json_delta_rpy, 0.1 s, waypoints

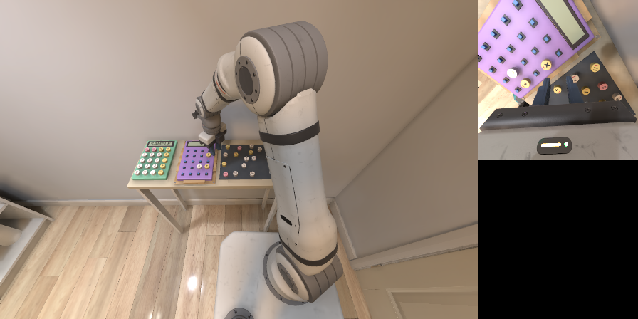R 483 270 69, 1 1 -100, 83 -55 0, 29. Camera -1 153 628, 61 2 -79, 3 -100 0

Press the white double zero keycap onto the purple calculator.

{"arm": {"position": {"x": 3.5, "y": -77.2, "z": -0.5}, "rotation": {"roll": -0.1, "pitch": 0.3, "yaw": -0.7}}}
